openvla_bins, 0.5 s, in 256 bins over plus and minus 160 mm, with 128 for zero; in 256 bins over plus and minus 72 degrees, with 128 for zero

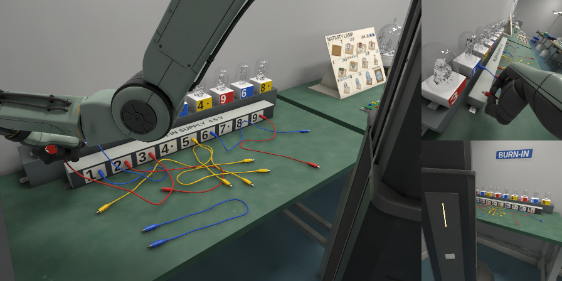R -384 49 788, -17 69 70, 83 -28 48, 0, tips 22 43 128, 25 65 131, 8 54 75, -13 52 67. Base. Camera 554, 0 -86 -51

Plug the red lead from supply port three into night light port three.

109 123 150 128 128 128 0 128 128 128 128 128 129 128 128 128 128 128 128 128 128 128
